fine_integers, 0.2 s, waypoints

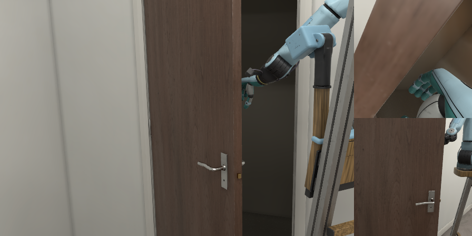R 572 182 1278, 33 12 -94, 94 9 34, 44, tips 15 17 124, 21 76 125, 4 76 125, -12 77 122, -27 79 109. Camera -830 1043 1576, 90 -37 -21, -39 -92 -4
57201,18161,127755,19548,21916,4702,4392,1471,1710,12440,2094,7583,12529,434,7622,12497,-1238,7682,12169,-2747,7883,10937

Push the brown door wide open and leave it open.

57573,24304,128009,18953,22414,5059,4531,1468,1703,12440,2092,7631,12525,429,7691,12478,-1238,7666,12166,-2746,7802,10936
